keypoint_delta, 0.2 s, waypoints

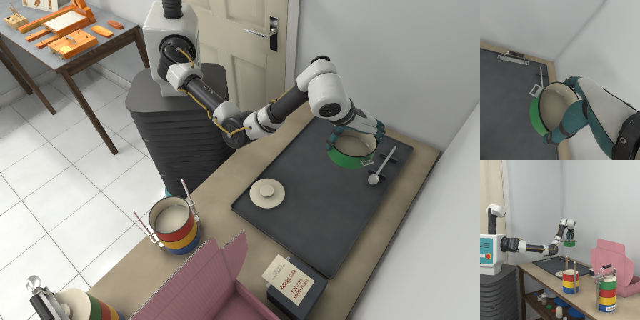R 244 603 534, 0 100 0, 96 0 29, 96, tips 16 -13 121, 22 115 118, 4 115 120, -13 113 118, -28 106 101. Base. Camera 1649, -7 77 63, 100 9 0

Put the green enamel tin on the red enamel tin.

R503462489497499517505499482t500528504i499484505m501490502r501497501l500500500 B500500500
